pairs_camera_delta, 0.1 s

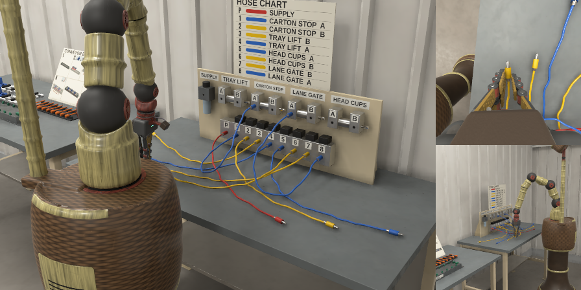R -265 62 1814, -6 91 42, 41 -36 84, 13. Base. Camera 805, -2 -92 -38

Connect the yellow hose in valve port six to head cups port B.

position x=+50 y=-14 z=-26 rotation rx=-0.2 ry=+7.0 rz=+2.6 grip=-13 | base forward=+0 left=+0 turn_left=+0.0
